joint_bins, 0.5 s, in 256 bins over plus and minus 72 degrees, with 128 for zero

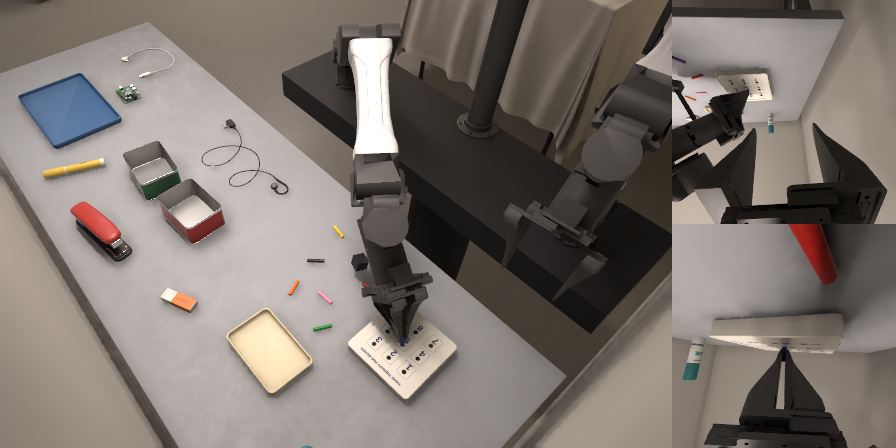R joints 53 59 64 3 76 -10, 427 241 34, 28 77 -58, -94 34 0, 5. L joints -11 -41 138 39 86 -3, 291 338 181, 69 7 -72, -11 99 -1, 75. Camera 750 452 751, -42 -48 -77, -76 65 1

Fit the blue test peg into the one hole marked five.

128 128 129 127 128 128 82 128 128 128 128 128 128 82
